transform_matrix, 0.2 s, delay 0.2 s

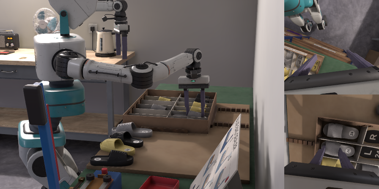R 589 -283 65, 5 -3 -100, -87 50 -6, 54. L 393 272 250, 0 0 -100, 0 100 0, 128. Base. Camera -129 -1939 626, 27 93 -26, 96 -28 -1
right matrix: -0.498 -0.866 0.055 0.589 -0.867 0.497 -0.034 -0.283 0.002 -0.064 -0.998 0.065; gripper: 0.054
left matrix: -1.000 -0.001 0.001 0.393 -0.001 1.000 0.000 0.272 -0.001 0.000 -1.000 0.250; gripper: 0.128
base: 0.000 0.000 0.000

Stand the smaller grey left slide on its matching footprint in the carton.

right matrix: -0.497 -0.866 0.056 0.589 -0.868 0.496 -0.033 -0.283 0.001 -0.065 -0.998 0.056; gripper: 0.068
